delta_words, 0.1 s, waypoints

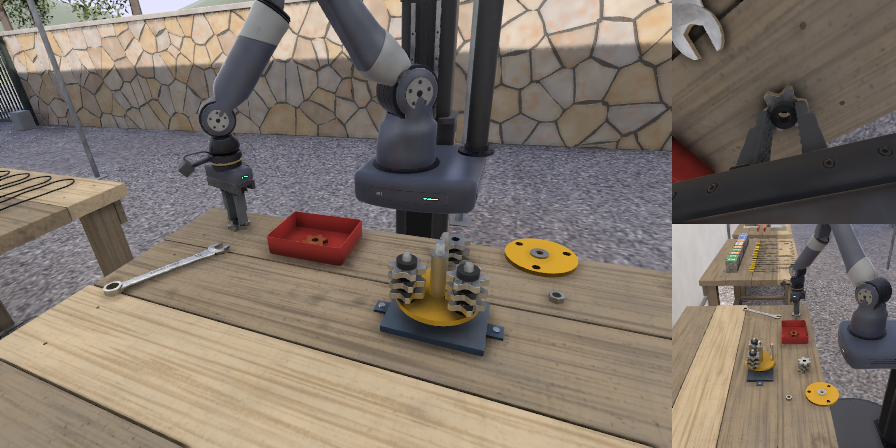R -251 364 773, -1 100 0, -77 -1 64, 27. Base. Camera 1210, -3 46 89, 100 7 0

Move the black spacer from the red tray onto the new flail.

R down 4 near 1 ccw 1 open 35 B501500500
